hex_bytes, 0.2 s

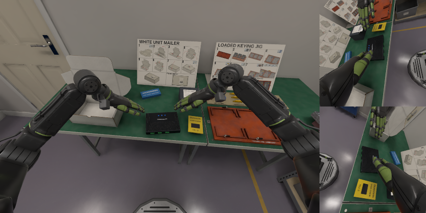R 169 452 371, 15 98 -15, -89 20 41, 30, tips 56 104 74, 27 143 97, 4 153 102, -18 144 98, -40 123 85. L -164 455 343, -15 97 -17, -80 -22 -55, 30, tips 55 -104 74, 27 -143 97, 4 -153 102, -18 -145 97, -40 -123 85. Base. Head 0 47. Camera 584, 0 73 68, 100 0 0

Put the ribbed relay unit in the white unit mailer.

8B27AC7D28E4A34A3BB058008008008008008008008008008008008008008008008D38107B6718A325C9B24800800800800800800800800800800800800800800800800800800800800
